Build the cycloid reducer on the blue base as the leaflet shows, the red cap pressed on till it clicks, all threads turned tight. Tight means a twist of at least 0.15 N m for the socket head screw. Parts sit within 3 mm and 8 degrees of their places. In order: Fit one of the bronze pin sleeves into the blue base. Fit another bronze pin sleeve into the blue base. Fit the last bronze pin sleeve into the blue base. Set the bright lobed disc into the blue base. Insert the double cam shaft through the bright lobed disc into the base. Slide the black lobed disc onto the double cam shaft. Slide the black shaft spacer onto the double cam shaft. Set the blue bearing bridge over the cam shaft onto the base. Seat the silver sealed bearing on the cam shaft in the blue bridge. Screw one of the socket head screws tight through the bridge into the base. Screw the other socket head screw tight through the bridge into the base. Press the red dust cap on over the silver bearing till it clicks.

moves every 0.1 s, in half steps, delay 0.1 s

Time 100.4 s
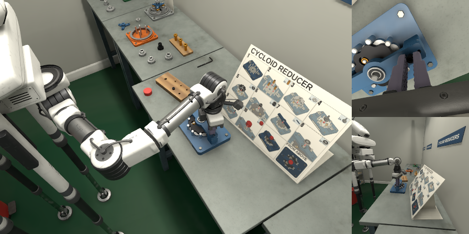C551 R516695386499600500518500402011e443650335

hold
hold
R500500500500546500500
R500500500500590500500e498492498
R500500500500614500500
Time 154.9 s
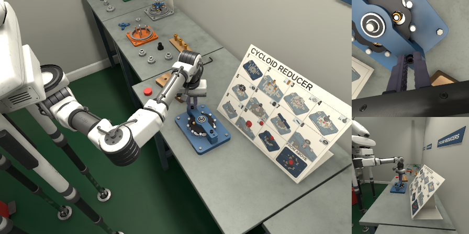C551 R500695417500600500402500517012e450644343

R502500500500616500500e496478501
R502500500500616500500
R502500500500616500500e497476503
R502500500500614500500
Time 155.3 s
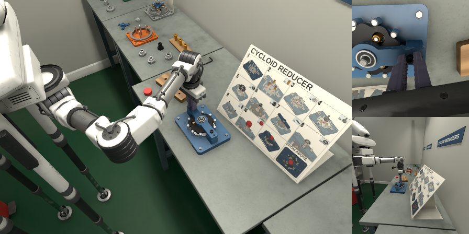C551 R500695417499600500445500583012e449640343

R502500500500614500500
R502500500500616500500e497476505
R502500500500616500500
R502500500500616498500e495470505
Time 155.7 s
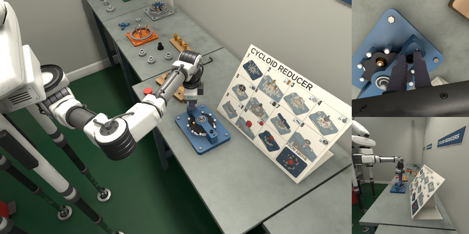C551 R500696417499600500522500598012e448636344

R502500500498616498500
R502500500500616500500e495472507
R502500500500614500500
R502500500500608500510e493472506
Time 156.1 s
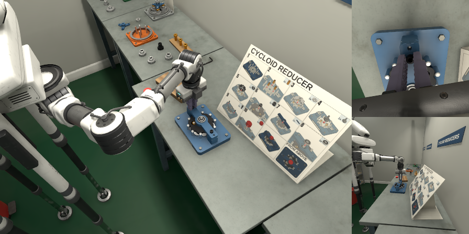C551 R500696417499600500586501552012e447631345

R502500500500570500507
R502500500500530498500
hold
R498500498500492500500
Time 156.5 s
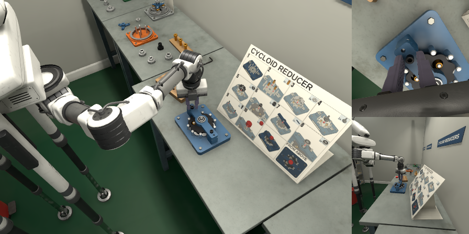C551 R500696417499600500600501503019e447627345

R498500498500454500500
R500500500500414500500e505522495
R500500500500390500500
R500500500500386500500e505522497
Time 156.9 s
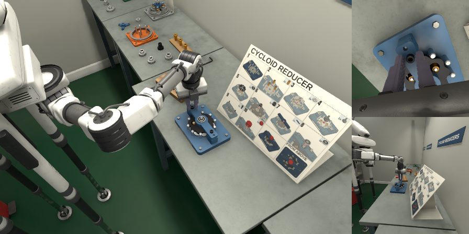C551 R500696417500600500595500531019e447629345

R500500500498384500500
R500500500498384500500
R500500502500384500500e505524497
R500502500500386500500
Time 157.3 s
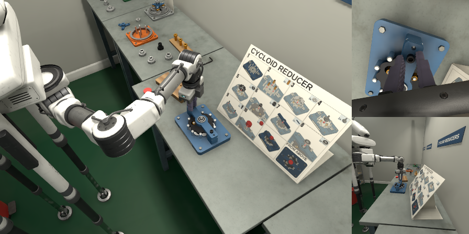C551 R500695417500600499543501590019e448635344

R500500500500386500500e504518499
R500500500500386500500
R500500500500384500500e504516501
R500500500500384500500
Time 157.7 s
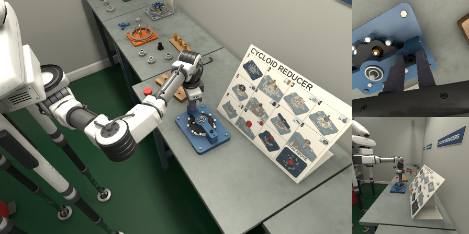C551 R500696417500600500465500594019e449639343

R500500500498384500500
R500500500498386500500e504516501
R500500500500386500500
R500500500500386500500e502514500
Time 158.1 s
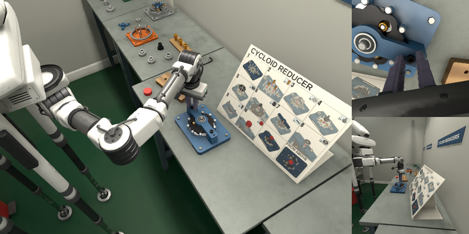C551 R500696417500600499408500540019e450643343

R500500500500384500500
R500500500500384500500e502510502
R500500500500384500500
R500500500500386500500e502510502
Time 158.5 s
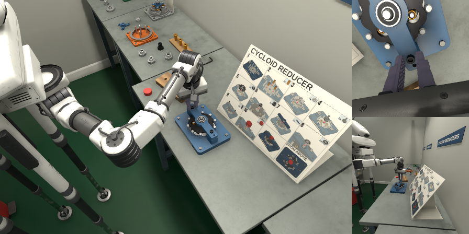C551 R500695417500600500408500461019e450646343

R500500500500386500500
R500500500500384500500e502510502
R500500500500384500500
R500500500500384500500e502510502
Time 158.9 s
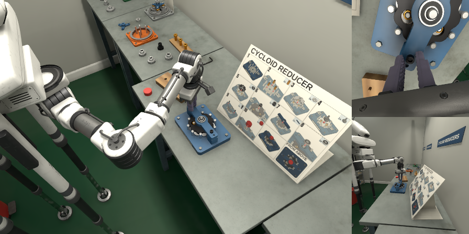C551 R500695417500600500464500407019e450649343

R500502500500386500500
R500500500500392500500e500508498
R500500500500430500500
R500500500500470500500
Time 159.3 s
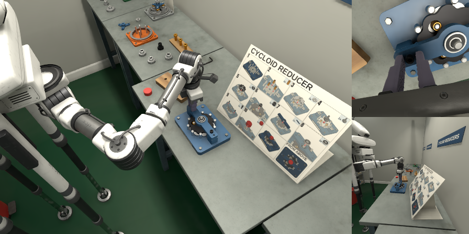C551 R500696417499600500541500409019e451651343

hold
hold
R500500500500502500481
hold
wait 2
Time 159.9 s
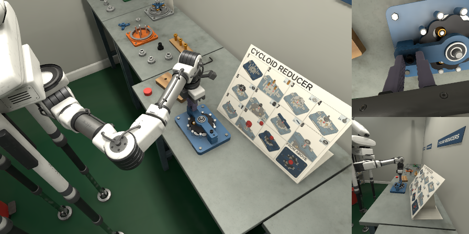C551 R500696417499600500552500415019e451651343

hold
hold
R502500500500506500500
R502500500500542500500
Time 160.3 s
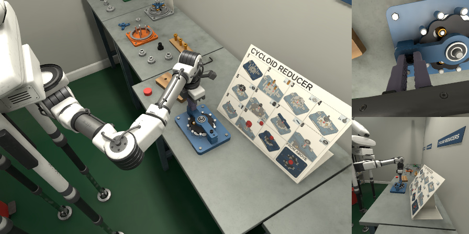C551 R500696417499600500552500415012e451651343

R502500500500582500500e498488498
R502500500500604498500
R502500500500608498500
R502500500500608500500e498488498
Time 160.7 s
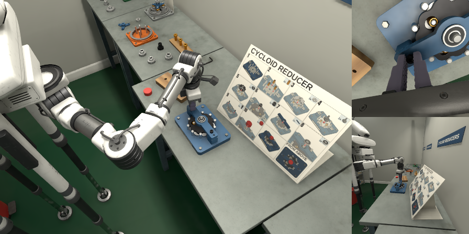C551 R500696417499600500509500400012e451650343

R502500500500610500500
R502500500500610500500e498482500
R502500498500610498500
R502500498500608500500
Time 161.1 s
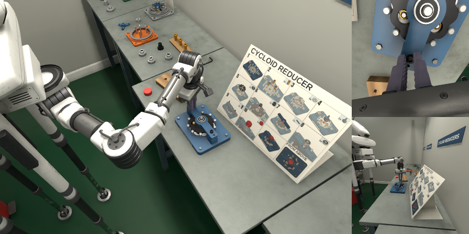C551 R500696417500600500438500421012e450648343

R502500498500608500500e498484500
R502500500498610500500
R502500500498610500500
R502500498500610500500e498486500
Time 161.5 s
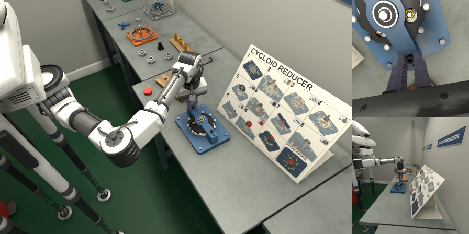C551 R500696417500600500401500485012e450645343

R502500498500610500500
R502500498500610500500e496478501
R502500498500608500500
R502500498500608500500e496478501
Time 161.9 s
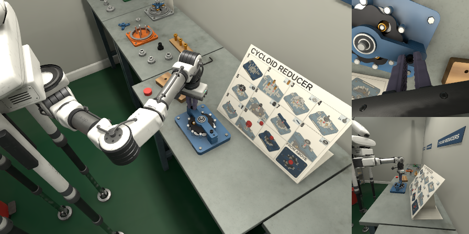C551 R500696417499600500418500557012e449643343

R502500498500610500500
R500500498500610500500e497478503
R500500500498606500500
R500500500498586500500
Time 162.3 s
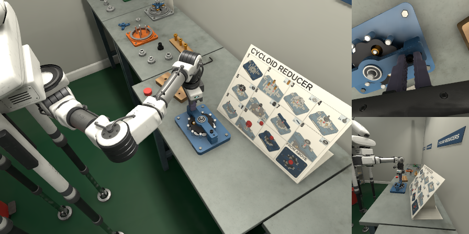C551 R500696417499600500480500598012e449639343

R500500498500564500500e498486502
R502498498500552500500
R500498498500550500500
R500498500500550498500
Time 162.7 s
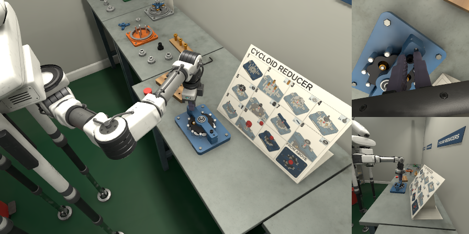C551 R500696417499600500530501595012e448636344

R500500500500550498500e496486501
R500500500500550500500
R500498500500550500500
R500498500500548500500
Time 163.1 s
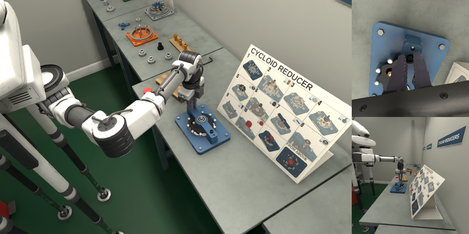C551 R500696417500600500561501579012e448634344

R500498500500548500500e497484503
R500500500500550500500
R500500500500548500500
R500500500500494500500
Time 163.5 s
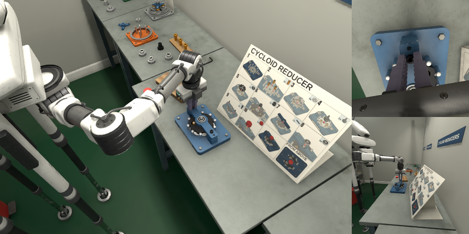C551 R500696417499600500584501554012e447631344

hold
hold
hold
hold
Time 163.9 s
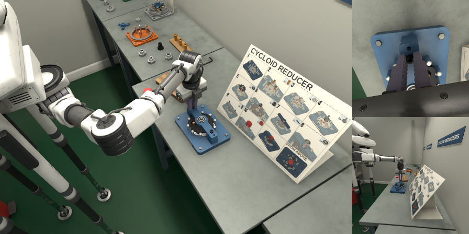C551 R500696417499600500583501556012e448632344

R500500500500500500510
R500500500500500500506
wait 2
R500498500500498500500
R500492500500490500500
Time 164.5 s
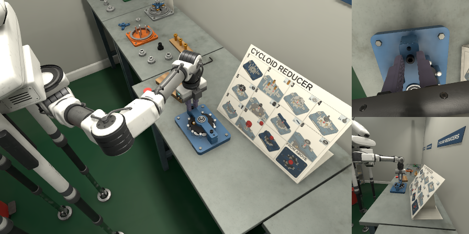C551 R500696417499600500583501556018e448632344

R500482500502480502500e498494500
R497480503505454505500e500502498
R495482505506428507539e504514499
R490490508506412509500e511524504
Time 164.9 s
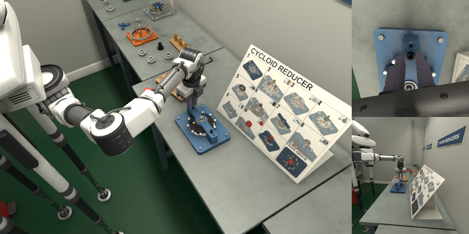C551 R499693417497600502568501573018e447632344

R488492511506406511500e517524511
R486494511504404511500e520520516
R485494514501404512500e523518522
R485496514498406511500e524514526
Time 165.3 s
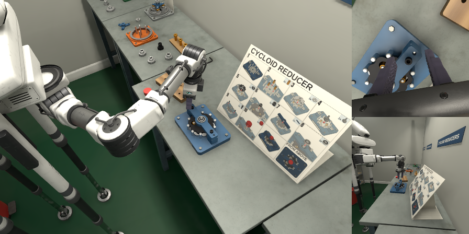C551 R497691419489599501509500600053e450637346

R483496516498406511500e525506531
R481496516496406511500e518474535
R481496516494404511500e516468535
R481496516491404508500e516472537
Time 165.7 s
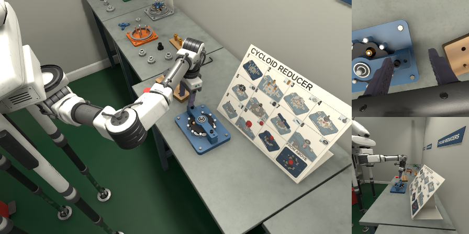C551 R494690422484598492453500588057e455637351

R479498517490404508500e512466534
R478498519489406506500e509466533
R476498520489406504500e508478527
R474500522488406503500e509492521
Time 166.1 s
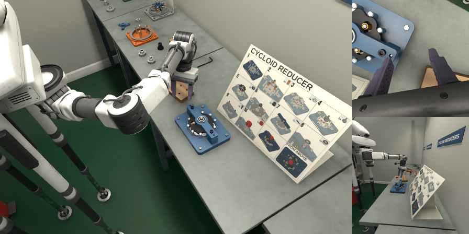C551 R489689426491596474405500532057e457630359

R473498524488406501500e506490517
R469498527489406498500e503490512
R466500530489404496500e502494508
R458502534490406494500e499492506
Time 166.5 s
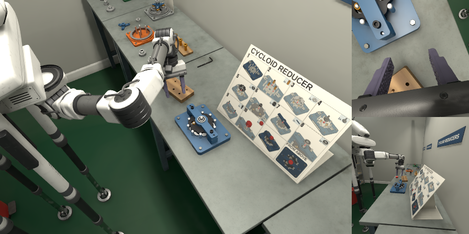C551 R483689431512594467406500467057e458628362

R451502539490406494500e499492504
R441500550492410491500e503492512
R430502562494414491500e509494525
R419508569496432493500e518494547
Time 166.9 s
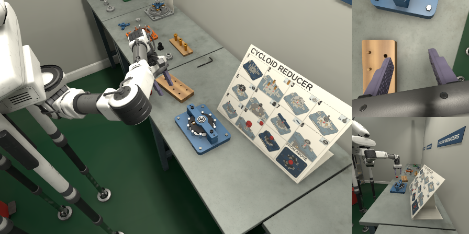C551 R473690440536590477445500416057e458626364

R415516572497454497500e527496570
R419532569500474498500e532502591
R427546561500488500500e531510598
R450548542500496500500
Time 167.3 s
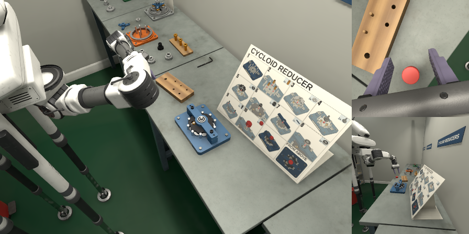C551 R456694454545589488473500404057e463625377

R476544522
R493528506
R498512500
hold
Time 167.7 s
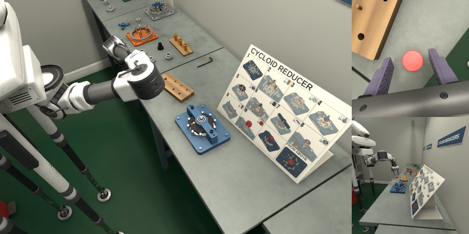C551 R451701458545589488474500403057e467629388

hold
R500512500
R500526500
R500530500
R500528500
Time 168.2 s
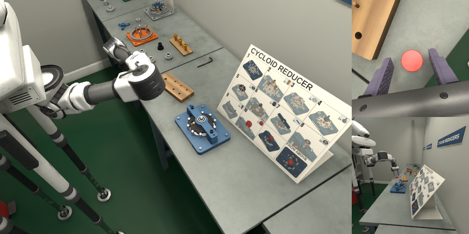C551 R451703458545589488474500403057e468630389

R500524500
R500520500
R500512500
hold
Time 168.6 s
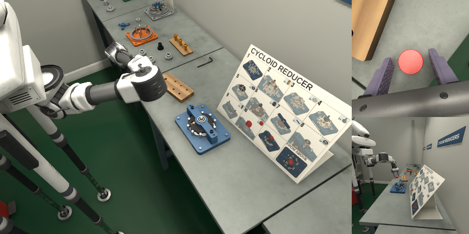C551 R451709458545589488474500404057e469633390

hold
R500500500500500502471
hold
hold
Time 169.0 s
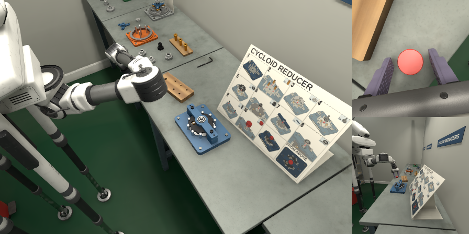C551 R451710458544589488474500404057e469633390

hold
hold
hold
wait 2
R500480500
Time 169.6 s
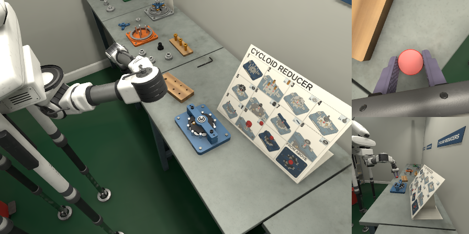C551 R451710458544589488474500404037e469634390

R502456498
R509428492500498500500e482458471
R519412482e475450448
R534408466500496500500
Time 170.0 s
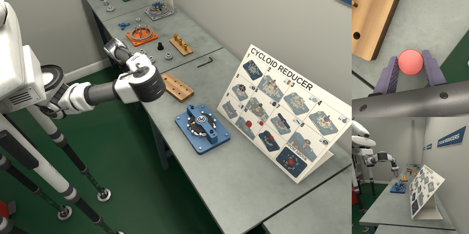C551 R452702457544589488474500403037e467629387

R549418451500494500500
R566440437500494498500
R575460429498494498500
R580480423498494500500e451520394
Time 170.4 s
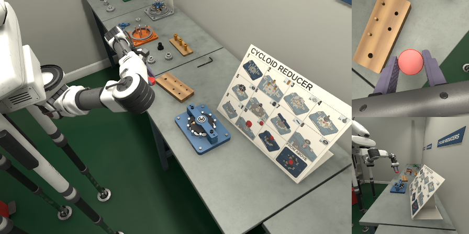C551 R461685448544589490478500402037e460624368

R582492423500492500500e446526399
R581498421500492500500e445532407
R581500421500492498500e447536417
R581500421500492498500e448532429
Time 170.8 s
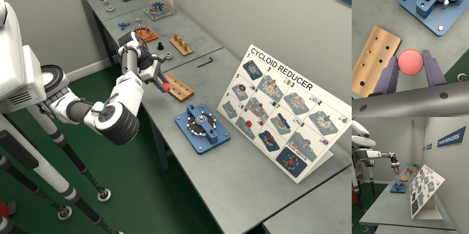C551 R477683433544589492483500401037e449629348

R581500421500492500500e450530439
R581502421500494500500e455526450
R581504421500496500500e461524459
R578510424500496498500
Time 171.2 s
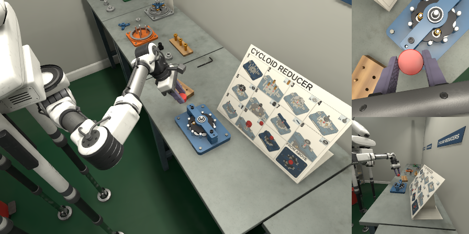C551 R493683417544589495488500401037e439636335

R573516429
R552524448500498500500
R532524469500498500500
R514518487
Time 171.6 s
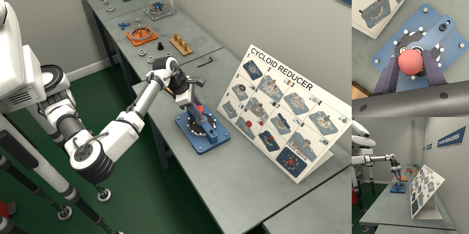C551 R507686403544589496490500400037e434641329

hold
hold
hold
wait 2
R498504502
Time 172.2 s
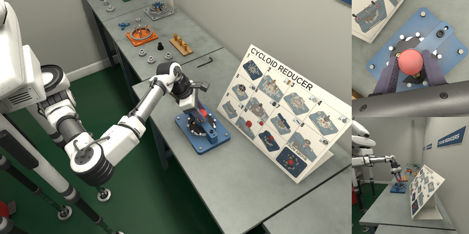C551 R509688401545589496491500400037e434643329

R498510502498500498500
R498512502
R500512500500500500500
R500512500
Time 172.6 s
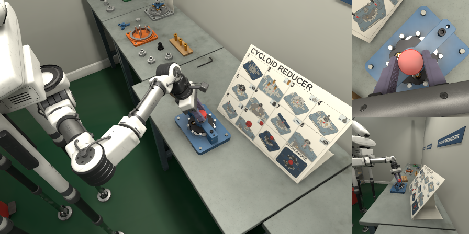C551 R509690402545589495491499400037e434643329

R500512498
R500512500
R500512500
R500512500
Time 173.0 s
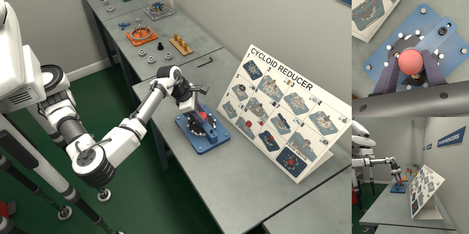C551 R509692401545589495491500400037e434645329

R500512500e500500500
R500512500e500496502
R500516500e500502500
R500520500
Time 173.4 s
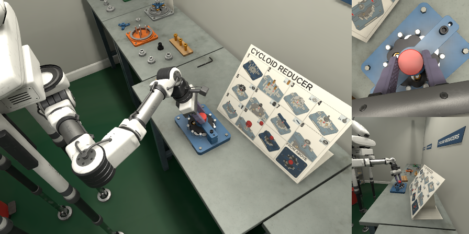C551 R509694401546589495491500400037e434645329

R500526500
R500528500
hold
hold
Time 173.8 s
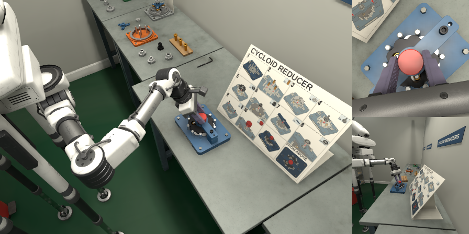C551 R509694401547588495491500400037e434645328

R500520502
R500510502
R500502502
R500496500
hold
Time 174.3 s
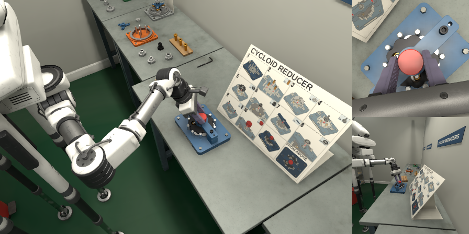C551 R509694401546589495491500400037e434645328

R500494502
hold
hold
R500500500
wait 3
